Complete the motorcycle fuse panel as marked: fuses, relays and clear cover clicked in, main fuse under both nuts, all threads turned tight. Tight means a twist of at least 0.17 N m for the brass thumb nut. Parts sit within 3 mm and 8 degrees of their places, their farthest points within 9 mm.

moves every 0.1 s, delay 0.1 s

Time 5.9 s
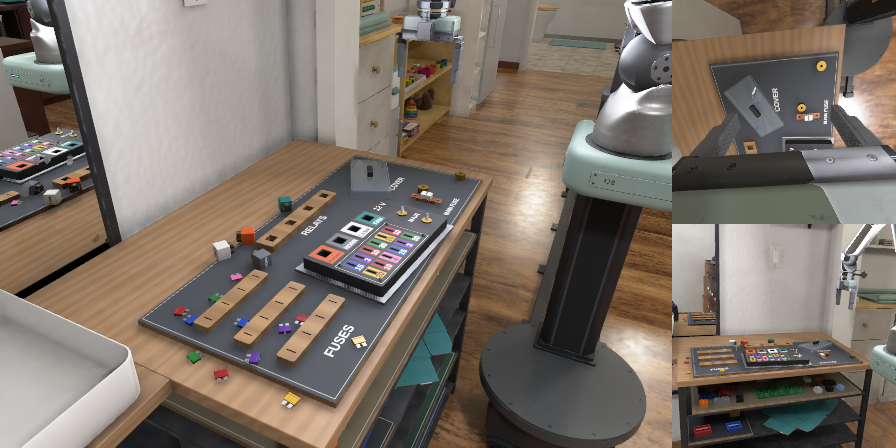C529 R548573533500600500588500453110e614464497

hold
R500503500
R500510500e500509500
R500517500e501518500
R500519500e502521500
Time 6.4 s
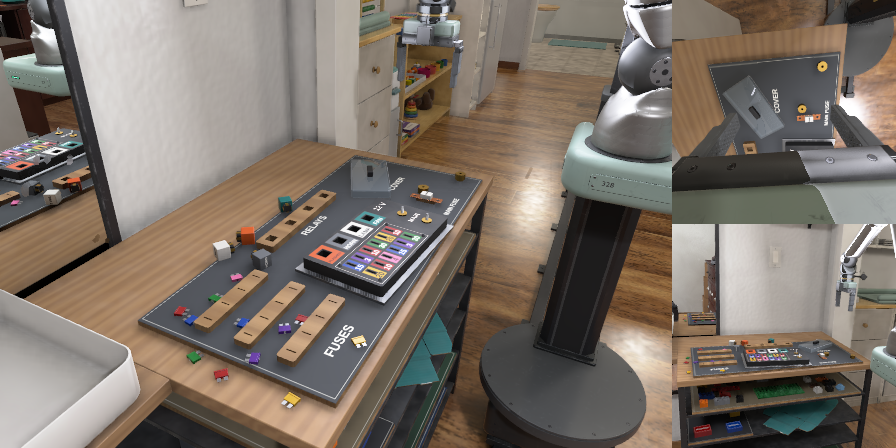C529 R548577533500600500588500453110e614468497

R500515500e501517500
R500508500e501510499
hold
hold
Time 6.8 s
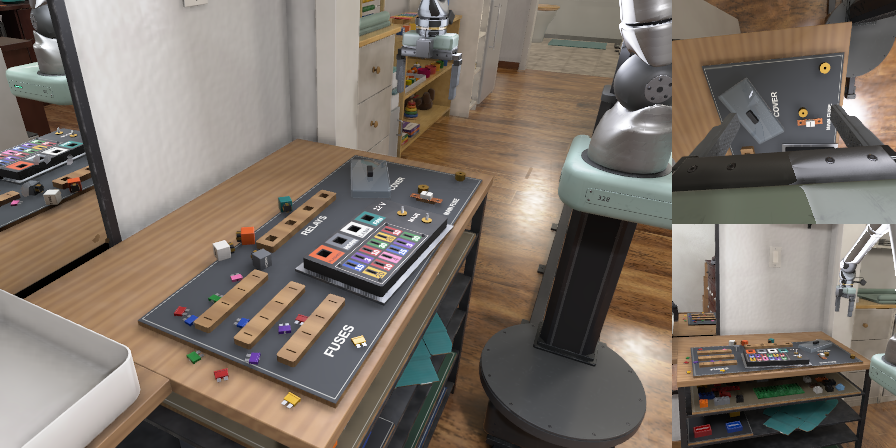C529 R548581533500600500588500453110e614473497

hold
R500501500
hold
B505500500
B515500500
B529500500
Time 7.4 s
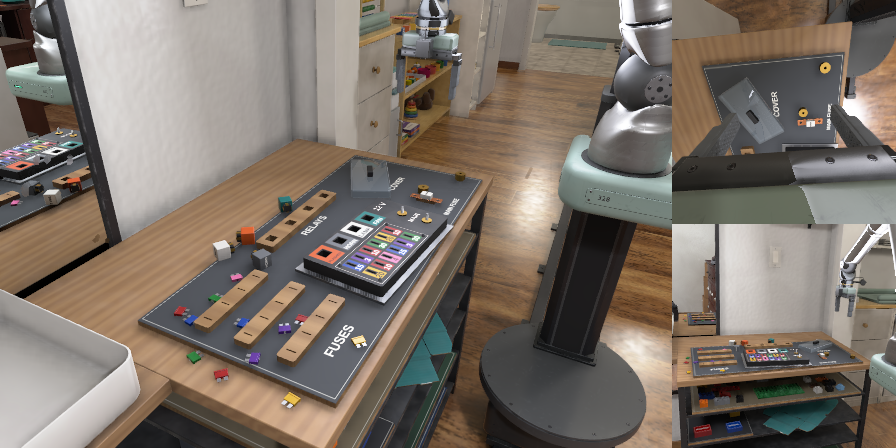C529 R547581531500600500588500453110e613473494

B542500500
B551500500
B557500500
B560500500
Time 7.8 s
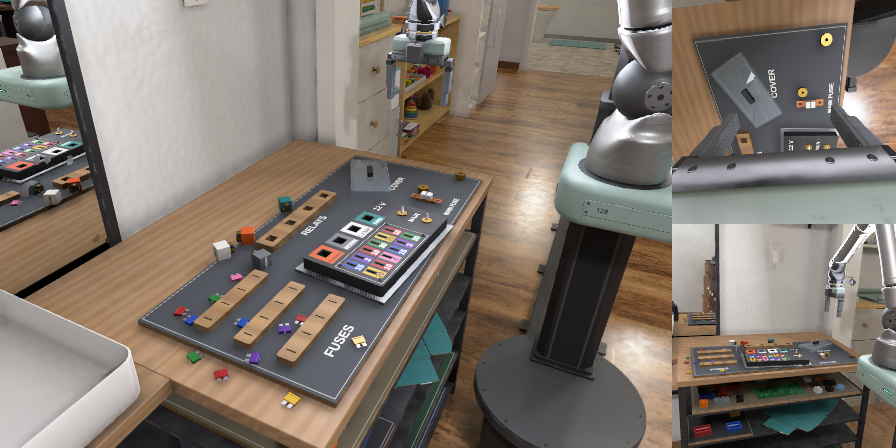C529 R538581515500600500588500453110e603473475

B559500500
B554500500
B547500500
B536501500
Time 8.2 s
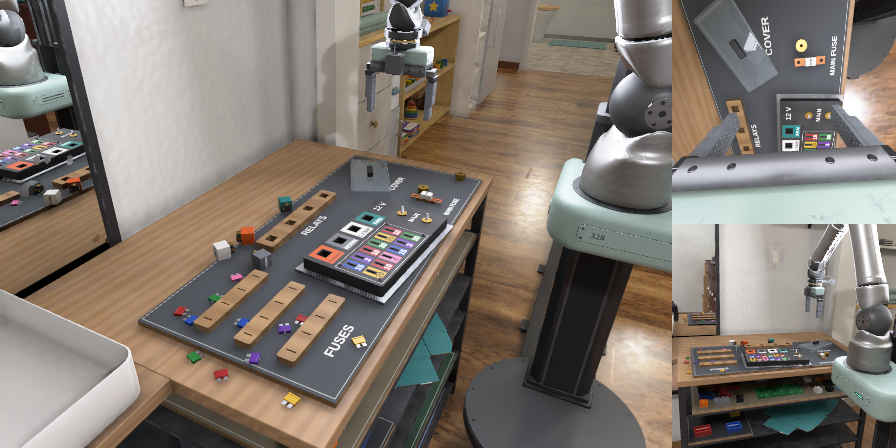C529 R526581492500600500588500453110e591473454

B524501500
B511499500
hold
hold
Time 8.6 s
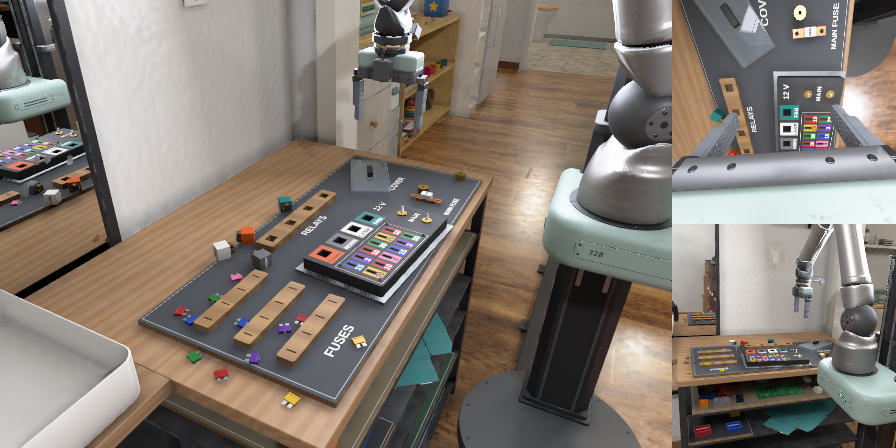C529 R522581484500600500588500453110e588473448

hold
hold
hold
R497501495501495502460
